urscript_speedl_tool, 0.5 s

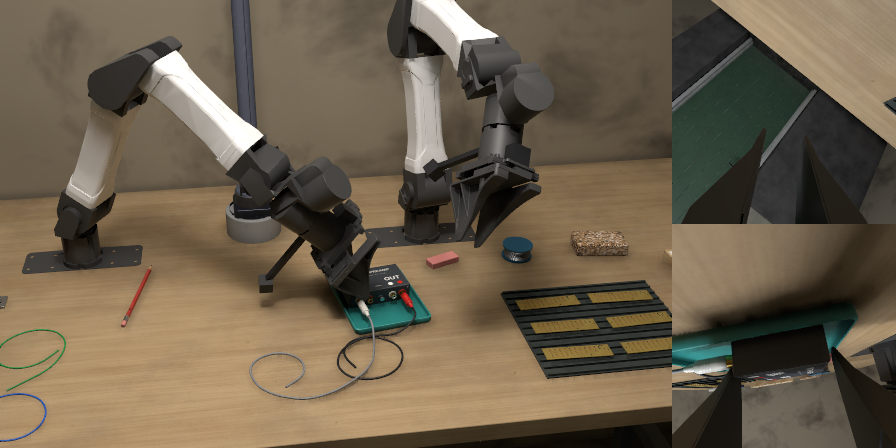R 31 756 1150, 71 67 21, -29 0 96, 75. L 185 599 1027, -17 68 -72, 85 47 24, 30. Camera 789, 0 49 87, 100 0 0

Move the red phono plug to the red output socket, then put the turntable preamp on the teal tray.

speedl(in_tool([-0.015, 0.001, -0.115, 0.00, 0.00, -0.02]), a=5) # right
rq_move(2) # right
speedl(in_tool([0.000, 0.000, 0.000, 0.00, 0.00, 0.00]), a=5) # left
rq_move(154) # left
